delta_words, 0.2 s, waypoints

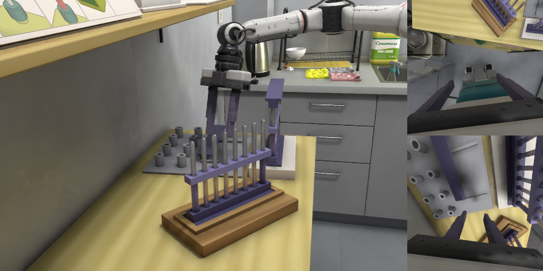R 27 381 1044, -15 96 -23, 83 -1 -57, 51. L 367 166 629, 0 100 0, -4 0 100, 128. Camera 493, -1 35 94, 100 4 0

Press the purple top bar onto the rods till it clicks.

R left 9 down 26 away 94 tipaway 9 ccw 13 tipright 4 L left 1 tipaway 0
